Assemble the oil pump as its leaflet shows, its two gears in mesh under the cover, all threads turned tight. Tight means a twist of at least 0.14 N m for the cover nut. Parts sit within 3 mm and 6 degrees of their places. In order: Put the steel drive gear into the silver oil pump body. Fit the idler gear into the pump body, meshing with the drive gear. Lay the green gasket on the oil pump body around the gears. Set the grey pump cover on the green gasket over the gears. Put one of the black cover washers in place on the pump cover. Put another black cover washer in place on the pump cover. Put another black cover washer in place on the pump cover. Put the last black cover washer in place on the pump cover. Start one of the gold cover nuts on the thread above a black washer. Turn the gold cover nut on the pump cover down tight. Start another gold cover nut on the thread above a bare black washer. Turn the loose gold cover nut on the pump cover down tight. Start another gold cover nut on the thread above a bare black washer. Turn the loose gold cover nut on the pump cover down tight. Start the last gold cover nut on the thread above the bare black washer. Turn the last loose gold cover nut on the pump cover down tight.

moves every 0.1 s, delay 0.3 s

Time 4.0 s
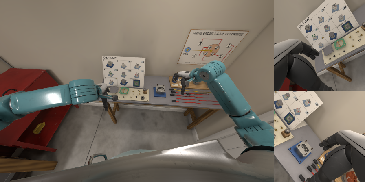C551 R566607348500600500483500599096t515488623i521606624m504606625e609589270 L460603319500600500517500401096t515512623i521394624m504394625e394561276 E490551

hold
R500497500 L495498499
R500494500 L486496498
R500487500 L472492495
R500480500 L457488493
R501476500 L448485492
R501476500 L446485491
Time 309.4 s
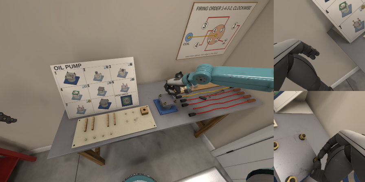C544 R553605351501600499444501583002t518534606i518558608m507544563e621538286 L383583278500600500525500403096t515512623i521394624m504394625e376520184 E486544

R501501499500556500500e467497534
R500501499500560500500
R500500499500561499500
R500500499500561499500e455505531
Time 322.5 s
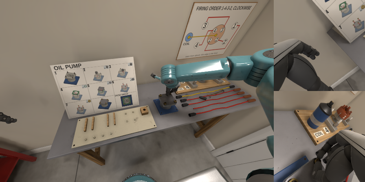C544 R554606350500600500582500557001t515534607i519557609m507544565e597535308 L383583278500600500525500403096t515512623i521394624m504394625e376520184 E486544

R500502499500512500500
hold
hold
Rt507518490i503482488
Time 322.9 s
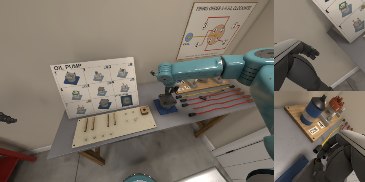C544 R554606350499600500592501540002t514534607i519557609m507545563e593536310 L383583278500600500525500403096t515512623i521394624m504394625e376520185 E486544

Rt503508496i501492496
Rt500499500i500501500
hold
Rt500498500i500502500
Rt500497500i500503500
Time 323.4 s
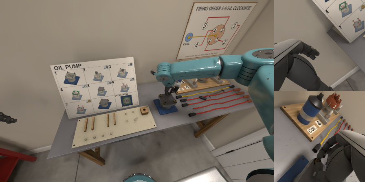C544 R554606350499600500593500538002t513534607i519557609m507545562e592536310 L383583278500600500525500403096t515512623i521394624m504394625e376520184 E486544

Rt500495500i499505500m500500501
Rt502496500i499505499m500499505
Rt503499500i499503499m500498507
Rt503502500m500498508
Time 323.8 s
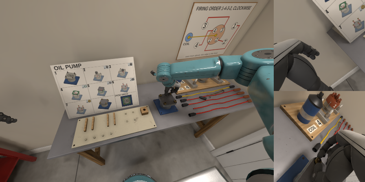C544 R554606350500600500593501538006t513531607i519560609m507545562e592536310 L383583278500600500525500403096t515512623i521394624m504394625e376520184 E486544

Rm500500506
Rt502501500m500501504
Rm500501503
hold
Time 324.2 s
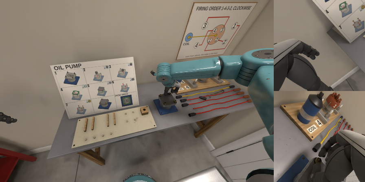C544 R554606350500600500593501538009t516529607i518564608m507542570e592536310 L383583278500600500525500403096t515512623i521394624m504394625e376520184 E486544

hold
R500491500t499495500i499504500
R501481500t499490499i499510499
R501472499t498486502i498514501
R503469498500498500500t497485508i498514507e506483495
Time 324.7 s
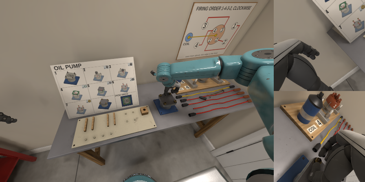C544 R554606350500600500593501538008t518530607i518564608m507543574e592536310 L383583278500600500525500403096t515512623i521394624m504394625e376520184 E486544

R507473497500486500500t498488508
R512481494500473500500t498493506i499506506
R517487491499463500500
R519490490500459500500
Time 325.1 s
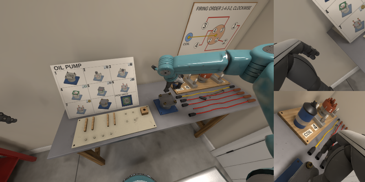C544 R554596349499600500592501539029t516516610i516578611m507544574e594531309 L383583278500600500525500403096t515512623i521394624m504394625e376520184 E486544

R520491489500457500500t501500500
R520492489500456499500
R521492489500456499500
R521491489500456500500
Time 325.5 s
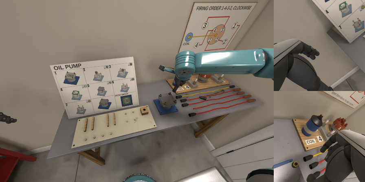C544 R560589346500600499564501577040t514509616i515584616m507544574e611530297 L383583278500600500525500403096t515512623i521394624m504394625e376520184 E486544

R521491489500456500500
R521492490500456500500
R521492490500456500500
R521491490500456500500e505511477
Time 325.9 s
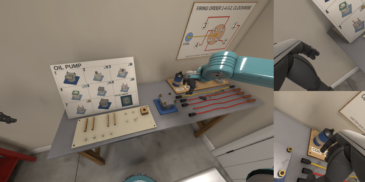C544 R569586342500600499506501600039t515509616i515584617m507544574e628537275 L383583278500600500525500403096t515512623i521394624m504394625e376520184 E486544

R520492490500458500500e502509488
R517493491500461500500
R510495494500475500500
hold
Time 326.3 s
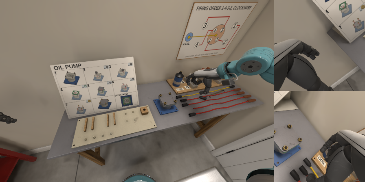C544 R578582337500600500446500584039t515509615i515584617m507544574e633543260 L383583278500600500525500403096t515512623i521394624m504394625e376520184 E486544

R500500499500498499500
hold
hold
hold
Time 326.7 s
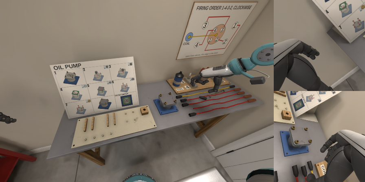C544 R582579335500600500420500560039t515509615i515584617m507544574e634544259 L383583278500600500525500403096t515512623i521394624m504394625e376520184 E486544

hold
hold
hold
hold
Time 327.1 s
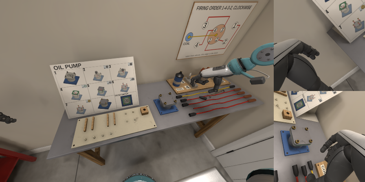C544 R582580335500600500419500559039t515509615i515584617m507544574e634544259 L383583278500600500525500403096t515512623i521394624m504394625e376520184 E486544

hold
hold
hold
hold
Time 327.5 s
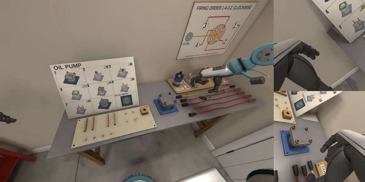C544 R582580335501600500419500559039t515509615i515584617m507544574e634544259 L383583278500600500525500403096t515512623i521394624m504394625e376520184 E486544

done
